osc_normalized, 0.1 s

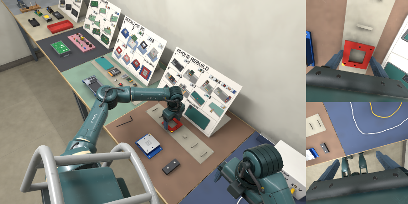R 393 -139 272, 0 0 -100, 0 -100 0, 110. L 552 300 24, 1 -1 -100, 100 6 1, 79. Base. Camera 74 -171 890, 41 55 -73, 81 -59 1

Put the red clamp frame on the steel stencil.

[0.000, 0.000, 0.000, 0.000, 0.000, 0.000, -1.00, 0.001, 0.002, 0.028, 0.001, 0.002, 0.014, -0.29, 0.000, 0.000, 0.000]
